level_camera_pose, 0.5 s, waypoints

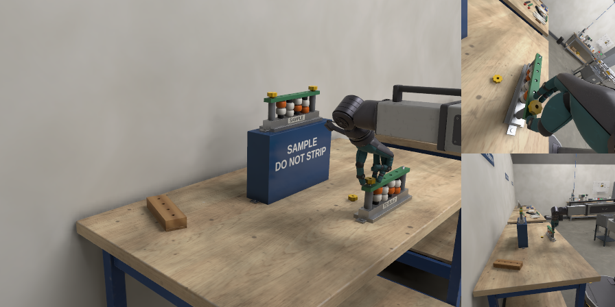R 389 405 1186, 0 100 0, 86 0 50, 38, tips 15 21 122, 23 74 123, 6 74 123, -8 32 78, -18 32 70. Base. Camera 526, 0 27 96, 100 0 0
R597601547500600500586500550038t500500500i500500500m500500500r500500500l500500500 B500500500

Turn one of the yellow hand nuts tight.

R597601546500600500498500600038t500499500m500499500r500500499l500501501
